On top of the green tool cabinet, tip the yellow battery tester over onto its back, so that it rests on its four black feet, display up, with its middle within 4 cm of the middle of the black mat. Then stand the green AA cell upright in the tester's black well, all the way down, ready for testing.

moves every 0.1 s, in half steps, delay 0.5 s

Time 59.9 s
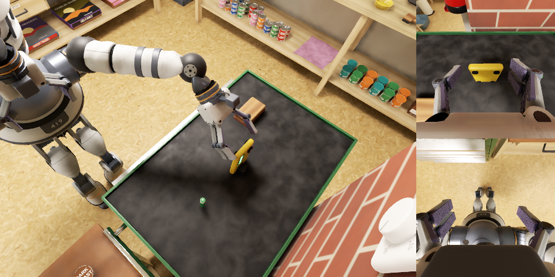C560 R410630339500600500434500425120e353600314 L530650331558564450434500425094e430617374

hold
hold
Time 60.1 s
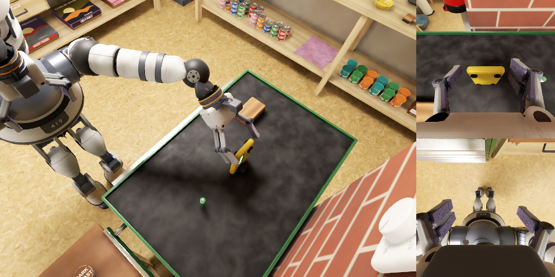C560 R410630339500600500434500425120e353600314 L531652330558564450434500425094e432619373

hold
hold
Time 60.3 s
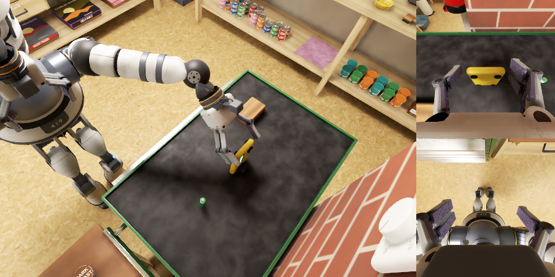C560 R410630339500600500434500425120e353600314 L531652330558564449434500425094e432619373

hold
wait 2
L502494498496500496496
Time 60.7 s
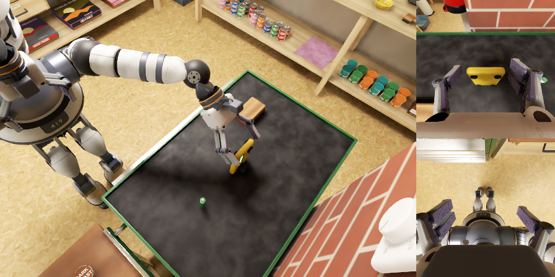C560 R410630339500600500434500425120e354600314 L531652330558564449434500425094e432619373

L504490494490502490500
L510490488482502480500
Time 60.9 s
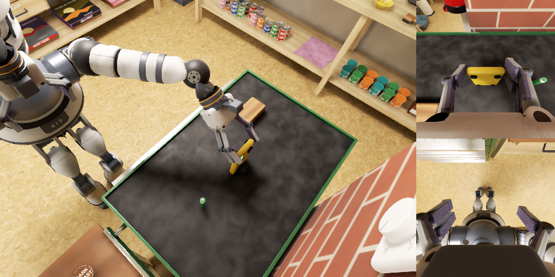C560 R410630339500600500434500425120e354600314 L531652330558564449434500425075e432619373

L514498486478500474500
L516506486476500474500e498484516
L516506488476500476500e506490514
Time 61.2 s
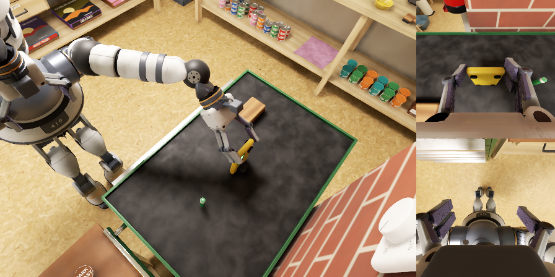C560 R410630339500600500434500425120e354600314 L531652330558564449434500425075e432619373

L512506492482500480500e506500504
L508502494488498484500
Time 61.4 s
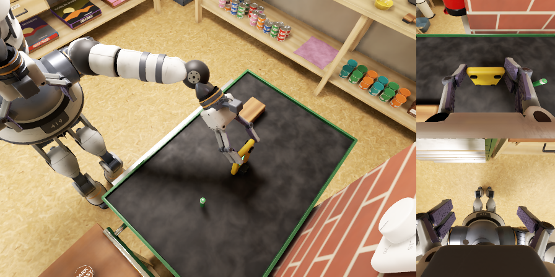C560 R410630339500600500434500425120e354600314 L532651329560559446434500425075e431618374

hold
L500500498498500498500
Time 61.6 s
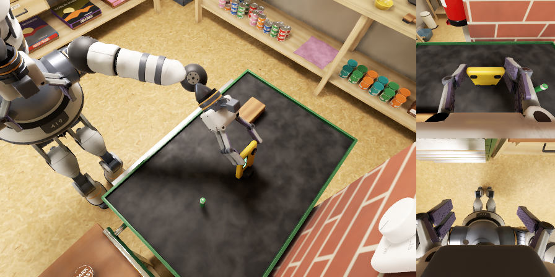C560 R410630339500600500434500425120e354600314 L534651327566547442434500425075e430617375

hold
hold
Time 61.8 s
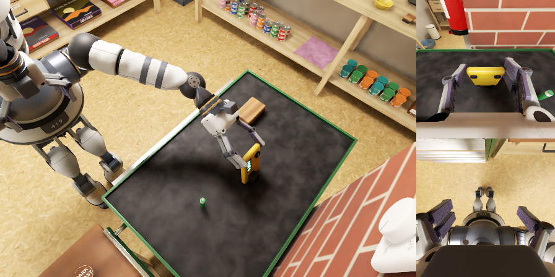C560 R410630339500600500434500425120e354600314 L536652326569537438433499425075e431617376

L492506510504500506500e500484516
L482516518510500512500e500470530
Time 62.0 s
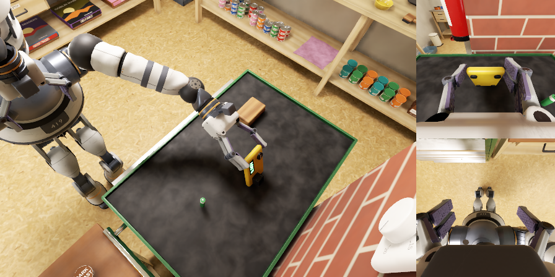C560 R410630339500600500434500425120e354600314 L536652325571532437434500425075e431617375

L470526528518500520500e496464536
L466536530522502524500
L466544530522502526500
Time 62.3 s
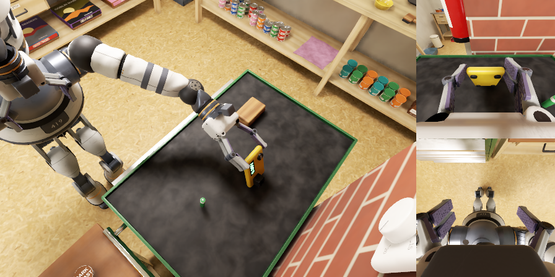C560 R410630339500600500434500425120e354600314 L536652325571531437434500425075e431617375

L468544530522500526500
L470548528522500524500
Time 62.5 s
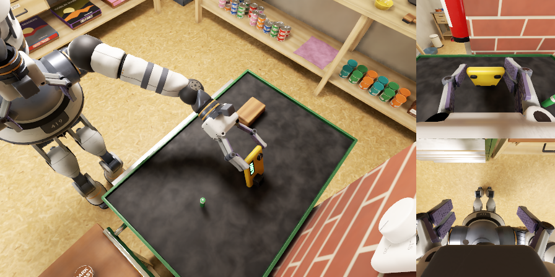C560 R410630338500600500434500425120e354600314 L535653326571534438434500425075e431614377

L476550524520500522500
L482546516516500516500
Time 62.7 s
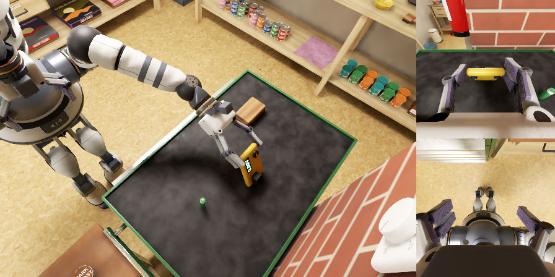C560 R410630339500600500434500425120e354600314 L532656329568543440434500425075e430612380

L488536510510500510500
L492528506
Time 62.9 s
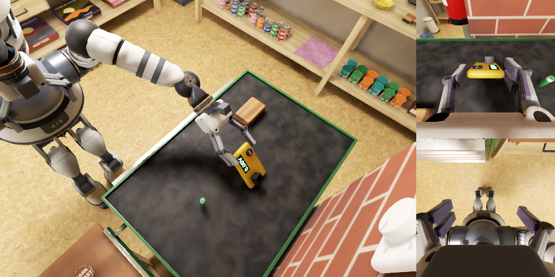C560 R410630338500600500434500425120e354600314 L528660332563553443434500425075e429611381

L496526504502498502513
L498516502
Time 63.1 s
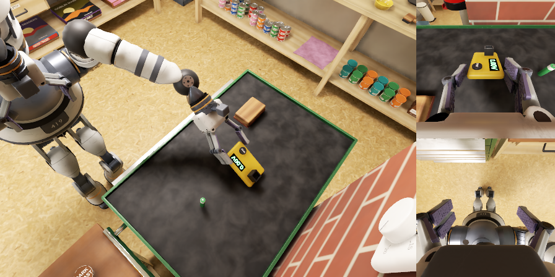C560 R410630339500600500434500425120e354600314 L525665335559562447433500425075e428612379

hold
hold
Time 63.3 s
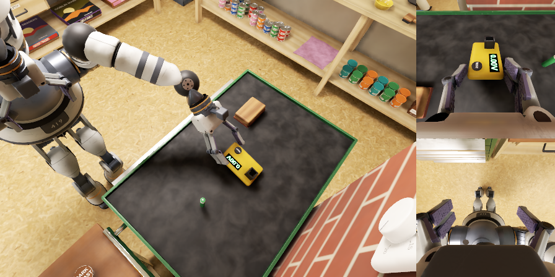C560 R410630339500600500434500425120e354600314 L524669336556567450434500425075e428613378

hold
hold
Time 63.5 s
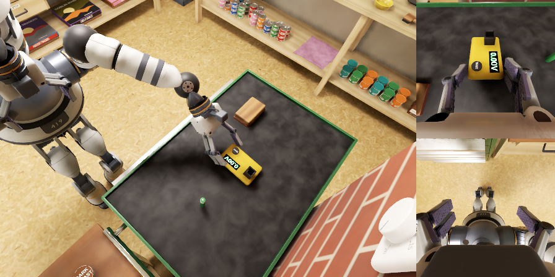C560 R410630339500600500434500425120e354600314 L523672337555568451434500425075e429613378

hold
hold
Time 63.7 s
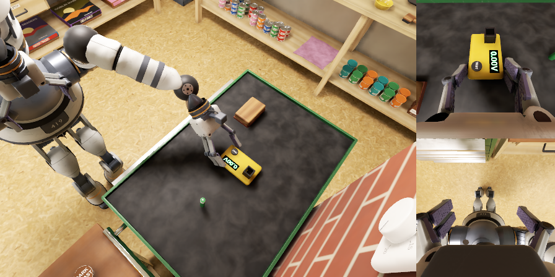C560 R410630339500600500434500425120e354600314 L523674337555568452434500425075e429613378

L500484500
L500466498
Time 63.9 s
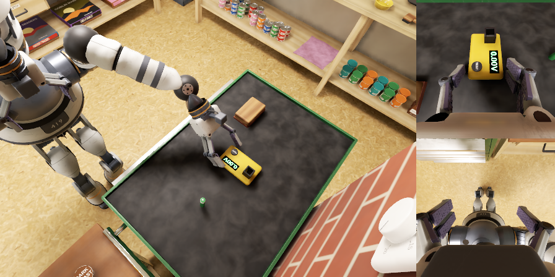C560 R410630339500600500434500425120e354600314 L523673337555568452434500425088e429613378

L494440488
L488430478500502500500
L490448482e490484514
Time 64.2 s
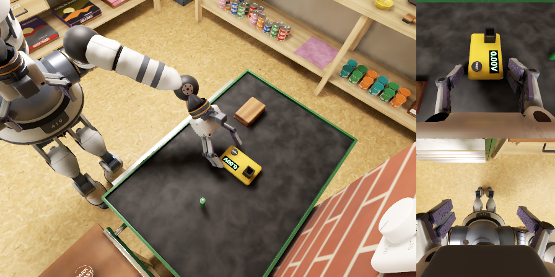C560 R410630339500600500434500425120e354600314 L523673337555568452434500425088e429613378

Le510474536
L502498500e520472548
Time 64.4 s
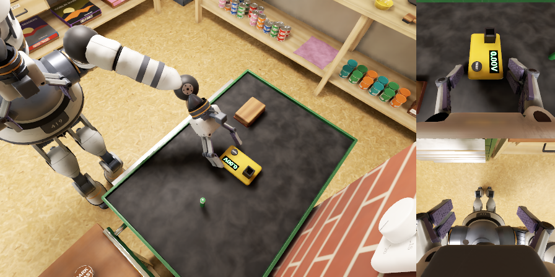C560 R410630339500600500434500425120e354600314 L523671337555568452434500425088e428612378

Le524474552
Le524478550
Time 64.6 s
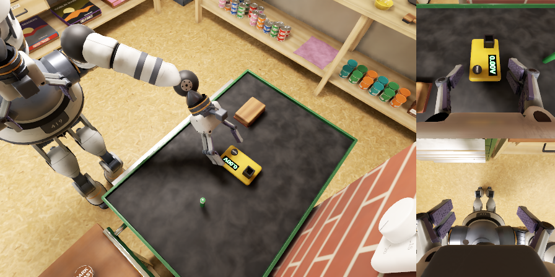C560 R410630339500600500434500425120e354600314 L523667336555568452434500425088e427612378

Le524482546
Le522488542
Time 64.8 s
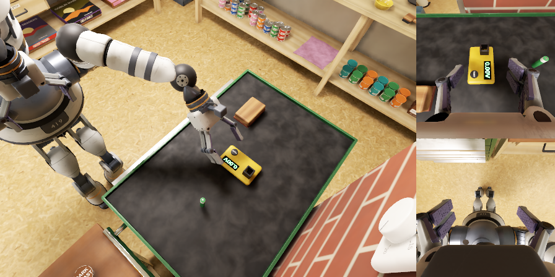C560 R410630338500600500434500425120e354600314 L521660334555568452434500425088e426610380

L490496482498500500460e512496520
L474482446498500500460e486504482
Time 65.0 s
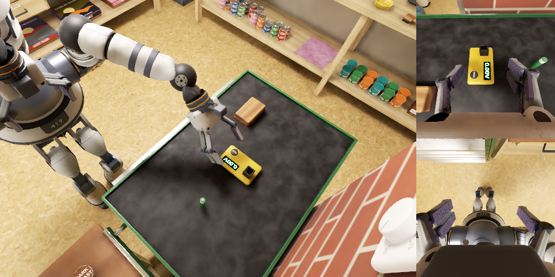C560 R410630339500600500434500425120e354600314 L522660334555568452434500425088e427608383

L458474416498500498460
L452480402500502498500
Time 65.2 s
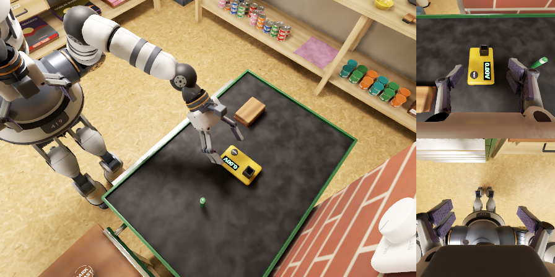C560 R410630339500600500434500425120e353600314 L522660334555568452434500425088e431605390

L452490400498502498460
L452490402498502498478
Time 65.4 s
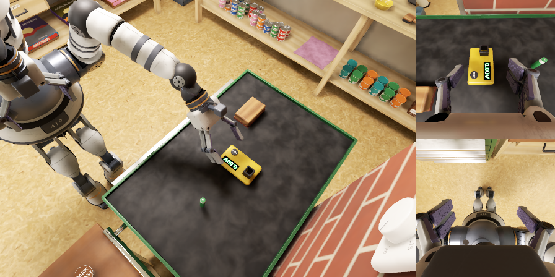C560 R410630339500600500434500425120e354600314 L522660334555568452434500425088e432605392

L456494414498502498500
L466500432498502498500
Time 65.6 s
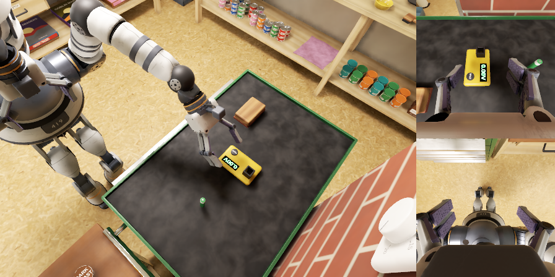C560 R410629339500600500434500425120e354600314 L519658327555567451434500425088e429606388

L480510456
L492518480
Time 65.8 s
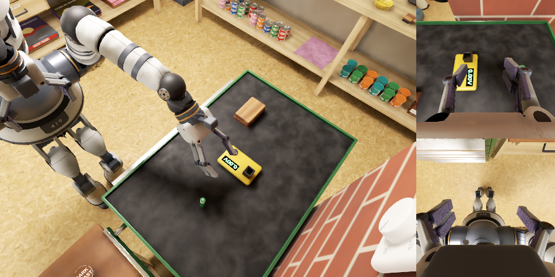C560 R410630339500600500434500425120e354600314 L514656317555567451434500425048e426609381

L496518494
L500512500
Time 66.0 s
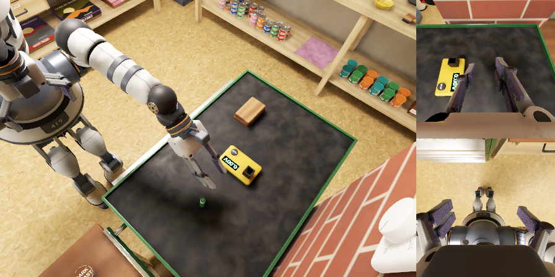C560 R410630339500600500434500425120e354600314 L509655307556567450433500425040e423612375

hold
hold
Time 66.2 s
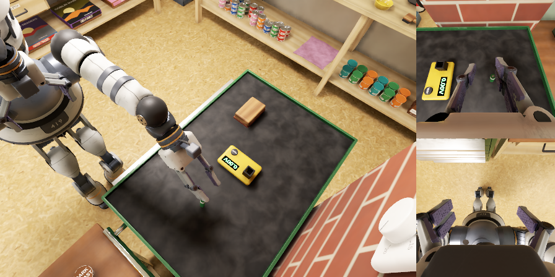C560 R410630339500600500434500425120e354600314 L506656301556566450433500426040e422615372

hold
L498508502
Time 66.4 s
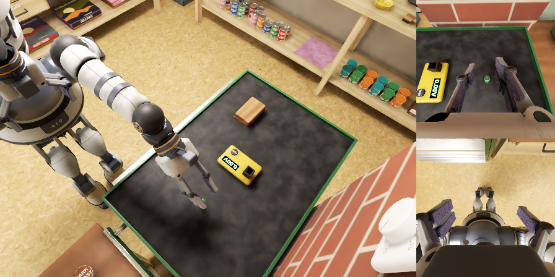C560 R410630339500600500434500425120e354600314 L505658299556566450433500426040e422616372

L496518502
L494530500
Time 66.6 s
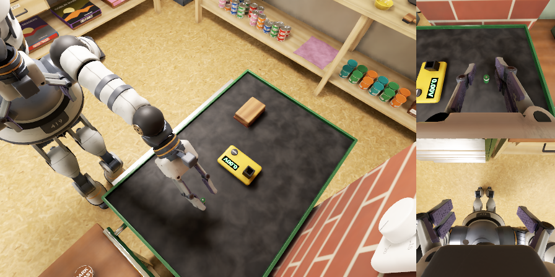C560 R410630339500600500434500425120e354600314 L505659299556566450433500426040e422616372

L496536500498500498500e502498504
L498534500
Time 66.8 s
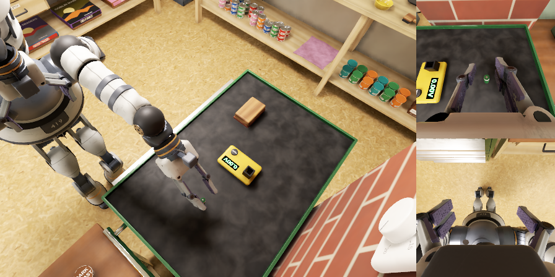C560 R410630339500600500434500425120e354600314 L505659299556566449433500426040e422616372

L500524502500500500500
L498510500
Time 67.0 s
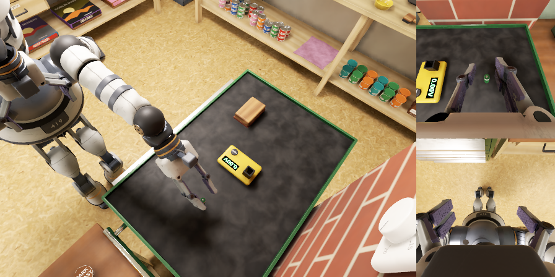C560 R410630339500600500434500425120e354600314 L505660299556566449433500426040e421615372

L498506500
hold
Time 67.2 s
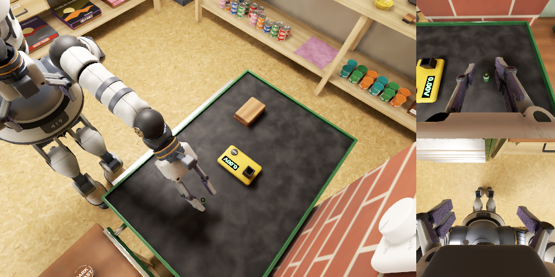C560 R410630339500600500434500425120e354600314 L504664299556565449433500426040e421615372

L500500500500500500460
hold
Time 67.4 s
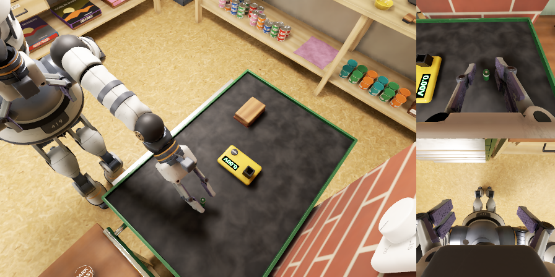C560 R410630339500600500434500425120e354600314 L504667299556565449433500426040e422616372

L500500500
hold
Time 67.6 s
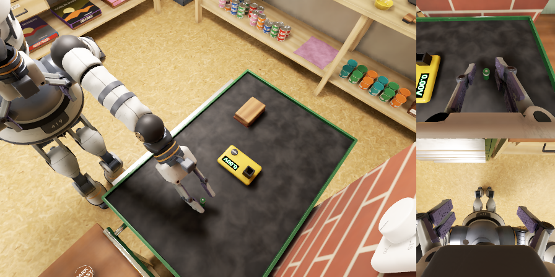C560 R410630339500600500434500425120e354600314 L504667299556565449433500426040e422616372

hold
hold
hold
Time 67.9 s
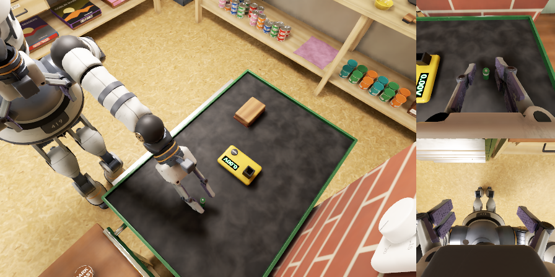C560 R410630339500600500434500425120e354600314 L504667299556565449433500426040e422616372

hold
hold
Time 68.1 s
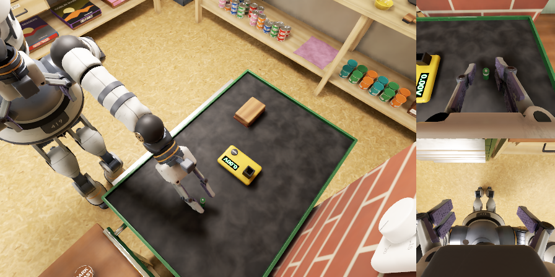C560 R410630339500600500434500425120e354600314 L504667299556565449433500426027e422616372

hold
L500484500
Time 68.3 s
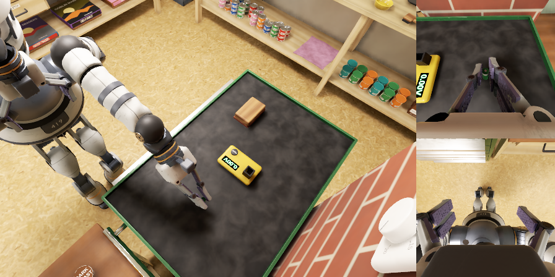C560 R410630339500600500434500425120e354600314 L504667299556565449433500426013e422616372

L502466500
L506440504
L516424510
L540430526500502500500
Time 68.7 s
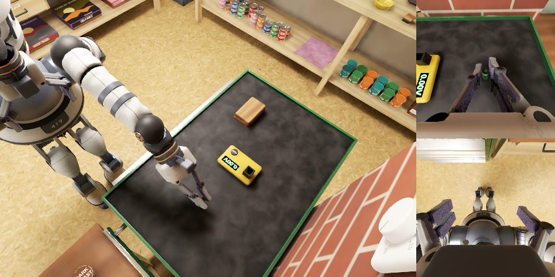C560 R410630339500600500434500425120e354600314 L504667299556565449433500426012e422616372

L566454544500504500500
L586478554
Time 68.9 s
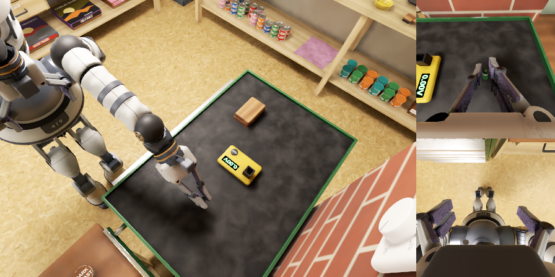C560 R410630339500600500434500425120e354600314 L504664299556565449433500426012e422615372

L590488558498504500500
L590492558
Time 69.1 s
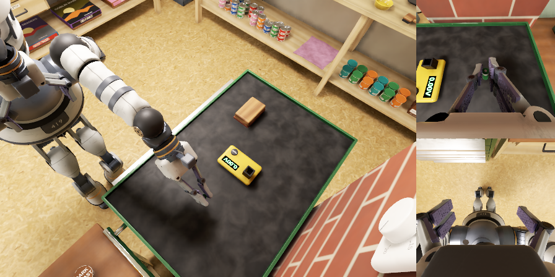C560 R410630339500600500434500425120e354600314 L506657300556565449433500426012e422614373

L588494556500504498500
L576506548
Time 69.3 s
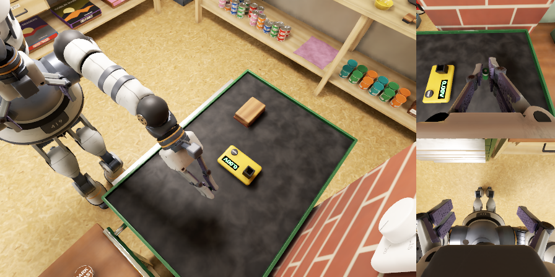C560 R410630339500600500434500425120e354600314 L509652303556566449432500426012e424614375

L558518538498502498500
L532526520
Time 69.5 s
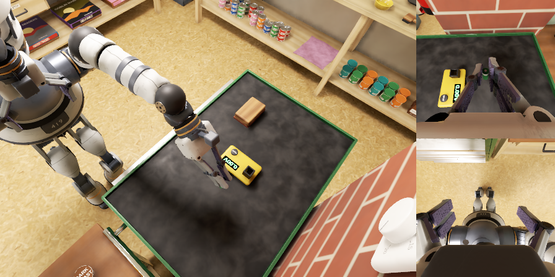C560 R410630339500600500434500425120e354600314 L519650309554566448431500427012e431614378

L510524506
L500518500
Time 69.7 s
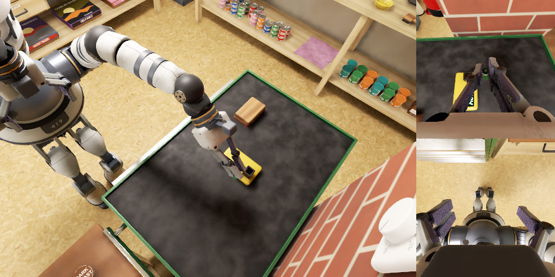C560 R410630339500600500434500425120e354600314 L530649316554566447430500429012e443618384

hold
hold
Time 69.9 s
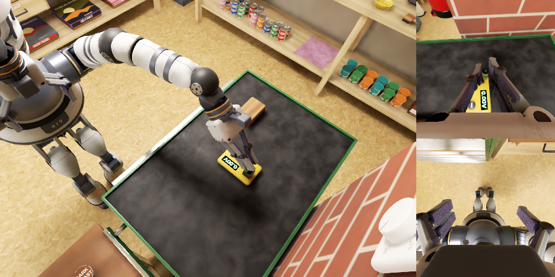C560 R410630339500600500434500425120e354600314 L535651320553566447429500429012e446619385

hold
hold
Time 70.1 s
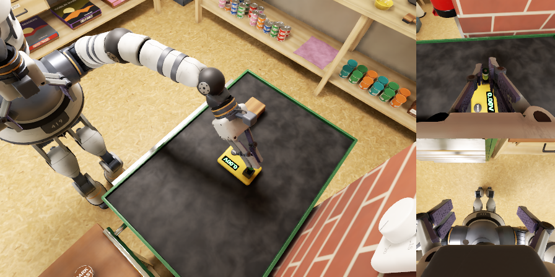C560 R410630339500600500434500425120e354600314 L538653322553565446429500430012e449621387

hold
hold
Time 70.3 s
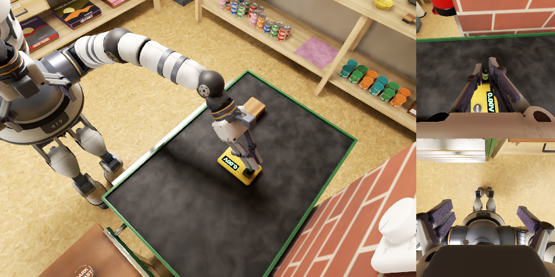C560 R410630339500600500434500425120e354600314 L538655322554565446429500429012e449621387

L498504498
L498508496
L498512498
L500516500
L500520500
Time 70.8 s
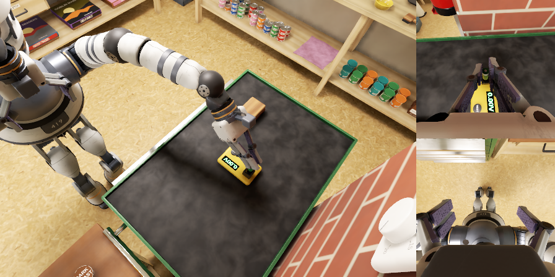C560 R410630339500600500434500425120e354600314 L538655322554565446429500429012e449621387

L500524500
L500524500
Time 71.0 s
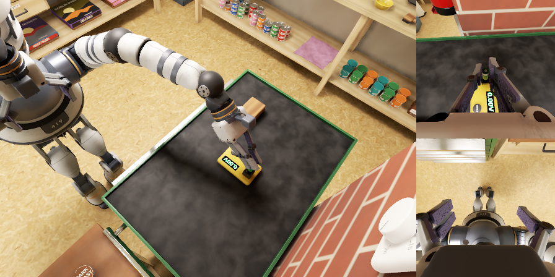C560 R410630339500600500434500425120e354600314 L537655321554565446429500429012e448621387

L500520500
L500514500502500502500
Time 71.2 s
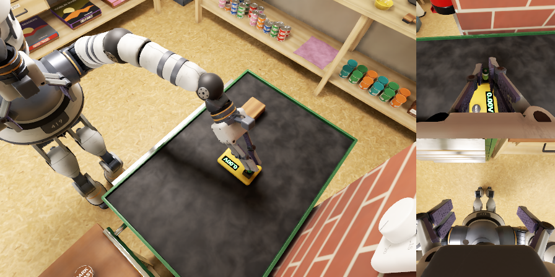C560 R410630339500600500434500425120e354600314 L537657321554565446429500429012e448621387

hold
L500500500
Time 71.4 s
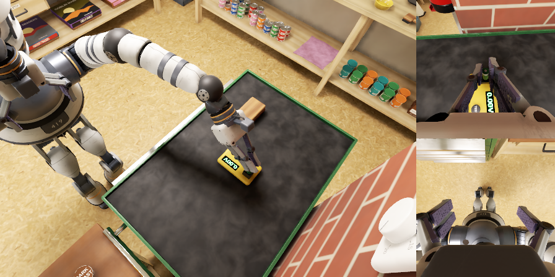C560 R410630339500600500434500425120e354600314 L537659321554565446429500429012e448621387

hold
hold
